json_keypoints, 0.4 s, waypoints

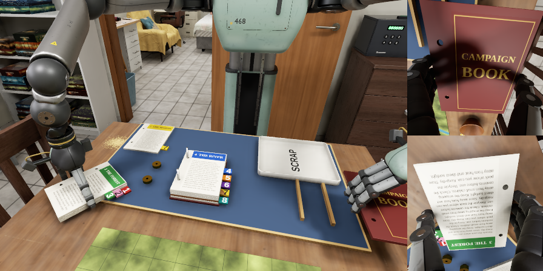R 594 -447 33, -1 -1 -100, -62 -78 1, 126, tips 0 -80 143, 23 67 146, 0 68 146, -23 68 146. L 616 292 120, 0 -4 -100, 4 100 -4, 126, tips 0 78 143, 23 -72 146, 0 -72 146, -23 -72 146. Base. Camera 1013 -24 506, -83 -15 -54, -17 99 -1
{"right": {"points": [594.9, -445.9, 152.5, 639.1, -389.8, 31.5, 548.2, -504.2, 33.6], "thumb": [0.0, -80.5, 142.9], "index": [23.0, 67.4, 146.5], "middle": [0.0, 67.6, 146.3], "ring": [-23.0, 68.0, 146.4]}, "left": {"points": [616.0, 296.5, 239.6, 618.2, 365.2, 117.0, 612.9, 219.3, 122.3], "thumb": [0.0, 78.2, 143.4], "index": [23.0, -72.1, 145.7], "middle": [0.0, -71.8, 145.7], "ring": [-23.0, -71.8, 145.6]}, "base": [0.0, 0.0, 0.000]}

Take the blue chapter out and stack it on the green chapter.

{"right": {"points": [574.0, -397.4, 199.5, 612.6, -337.9, 78.3, 533.3, -460.4, 80.8], "thumb": [0.0, -88.0, 137.5], "index": [23.0, 81.8, 142.4], "middle": [0.0, 81.0, 142.3], "ring": [-23.0, 81.4, 142.3]}, "left": {"points": [615.5, 296.7, 240.4, 617.6, 360.9, 118.0, 612.7, 223.7, 123.0], "thumb": [0.0, 58.2, 150.0], "index": [23.0, -63.0, 148.0], "middle": [0.0, -60.6, 148.8], "ring": [-23.0, -63.1, 149.0]}, "base": [0.0, 0.1, 0.000]}
